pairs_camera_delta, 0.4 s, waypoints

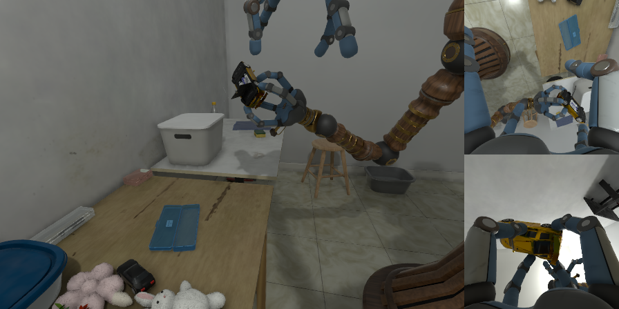R 71 -189 704, -88 -32 -34, 33 9 -94, 75, tips 0 -52 175, 50 -11 177, -11 42 174, -41 8 175. L 115 -213 457, -8 85 53, -93 13 -35, 130, tips 0 75 179, 146 0 158, 0 -74 179, -146 0 158. Camera 433, -4 -94 -35

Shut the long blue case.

R: position x=-18 y=+10 z=+7 rotation rx=+6.1 ry=+8.8 rz=-7.8 grip=-15 thumb thumb_x=+0 thumb_y=+26 thumb_z=-10 index index_x=-46 index_y=+15 index_z=-24 middle middle_x=+12 middle_y=-40 middle_z=-22 ring ring_x=+39 ring_y=-14 ring_z=-23 | L: position x=-17 y=+22 z=+3 rotation rx=-0.1 ry=-9.7 rz=-6.9 grip=+1 thumb thumb_x=+0 thumb_y=+0 thumb_z=+0 index index_x=+0 index_y=+0 index_z=+0 middle middle_x=+0 middle_y=-1 middle_z=+0 ring ring_x=+0 ring_y=+0 ring_z=+0
